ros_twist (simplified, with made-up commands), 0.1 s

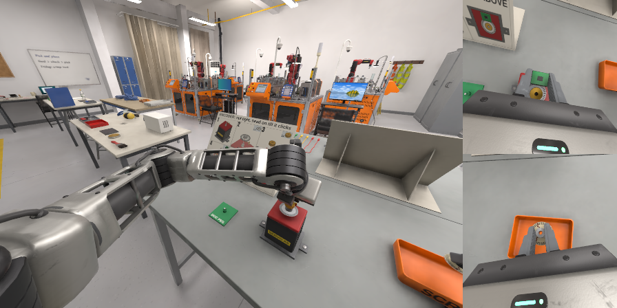R 537 -314 936, 65 10 -75, 15 -99 0, 18. L 495 51 1001, 63 -11 -77, -16 -99 0, 31. Base. Camera 120 44 1301, 77 43 -47, 49 -87 0

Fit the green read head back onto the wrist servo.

right_twist: {linear: {x: 0.000, y: 0.000, z: 0.000}, angular: {x: 0.00, y: 0.00, z: 0.00}}
right_gripper: {position: 0.000}
left_twist: {linear: {x: 0.001, y: -0.001, z: -0.016}, angular: {x: 0.00, y: 0.00, z: 0.04}}
left_gripper: {position: 0.021}
cmd_vel: {linear: {x: 0.000, y: 0.000}, angular: {z: 0.00}}
